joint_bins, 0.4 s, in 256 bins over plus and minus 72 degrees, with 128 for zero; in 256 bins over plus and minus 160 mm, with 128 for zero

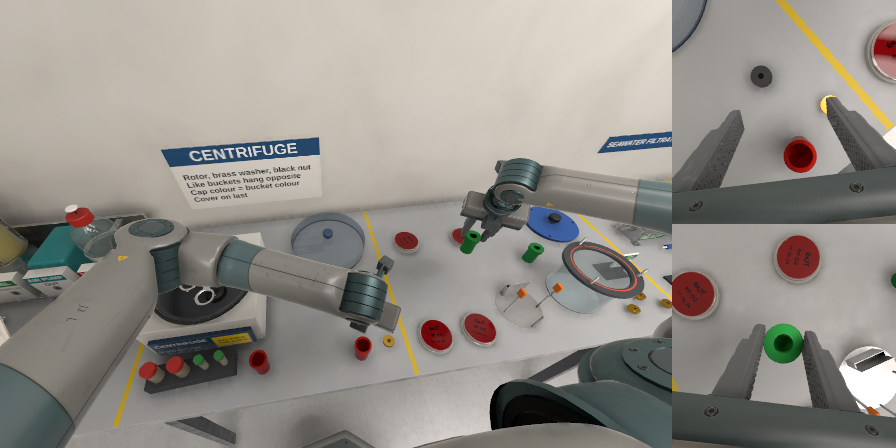R joints 47 83 -61 121 -122 77 83, 490 -547 184, 26 -23 -94, -66 -75 0, 41. L joints 72 -6 -106 113 48 -82 -98, 392 -195 111, 26 -23 -94, -67 -74 -1, 90. Torso joints 871. Base. Head -18 46. Camera 132 -29 747, 66 -21 -72, -31 -95 0

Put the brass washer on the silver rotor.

128 128 128 128 128 128 128 61 124 122 119 117 125 143 110 179 128 128 128 128 128 128
